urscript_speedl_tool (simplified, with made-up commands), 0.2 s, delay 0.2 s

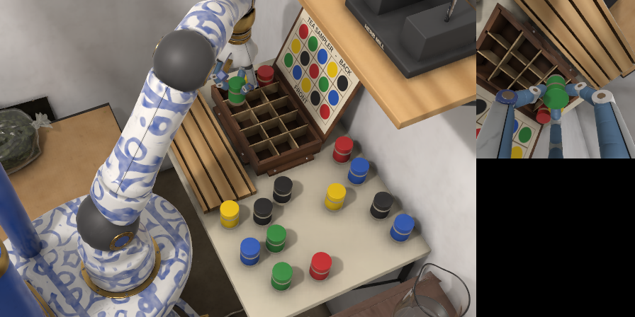R 7 1068 962, 1 100 -1, -64 1 77, 34, tips 0 -24 145, 22 13 145, -22 13 146. Base. Camera 2054, 1 82 57, 100 -1 0

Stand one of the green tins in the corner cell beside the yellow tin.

speedl(in_tool([-0.014, 0.052, 0.031, 0.00, 0.00, 0.00]), a=5)
rq_move(221)
set_thumb([0.000, 0.000, 0.000])
set_index([0.000, 0.000, 0.000])
set_middle([0.000, 0.000, 0.000])
set_base([0.000, 0.000, 0.00])
